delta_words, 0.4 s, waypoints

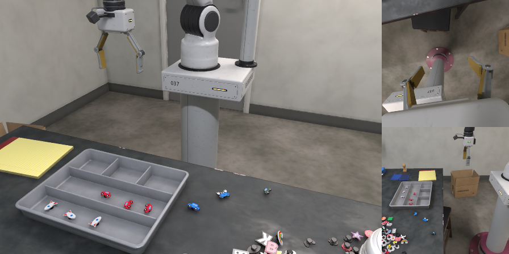R -224 287 939, 0 100 0, -94 0 34, 125. Camera 466, 0 47 88, 100 -1 0

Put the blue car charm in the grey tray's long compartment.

R right 50 down 10 near 90 tipnear 2 ccw 12 tipright 1 close 38
